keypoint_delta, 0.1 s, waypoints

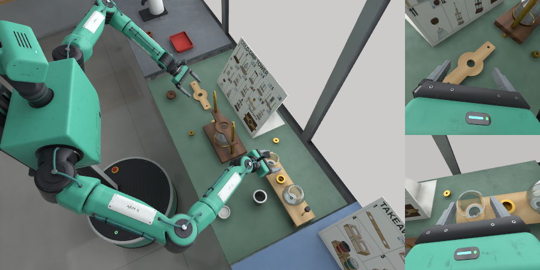R 222 1118 489, 72 59 35, 43 1 -90, 82. L -143 1156 959, 65 68 -35, -48 0 -88, 104. Base. Camera 1215, -7 87 49, 100 8 0

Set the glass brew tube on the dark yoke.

R500503501501499500499501499 L500500500 B500501500
